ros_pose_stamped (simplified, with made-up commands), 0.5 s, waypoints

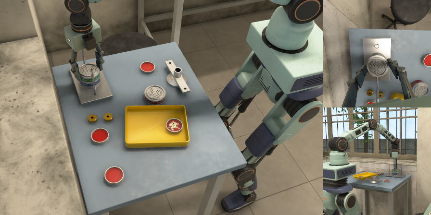R 654 -172 74, 0 0 -100, -95 -32 0, 72. Base. Camera 733 699 929, -24 -58 -78, -95 32 5
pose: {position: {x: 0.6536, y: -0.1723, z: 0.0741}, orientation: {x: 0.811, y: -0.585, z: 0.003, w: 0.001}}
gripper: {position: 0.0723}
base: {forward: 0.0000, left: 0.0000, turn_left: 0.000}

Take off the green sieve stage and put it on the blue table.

pose: {position: {x: 0.6405, y: -0.1662, z: 0.1740}, orientation: {x: 0.811, y: -0.585, z: 0.003, w: 0.001}}
gripper: {position: 0.0643}
base: {forward: -0.0001, left: 0.0001, turn_left: 0.000}
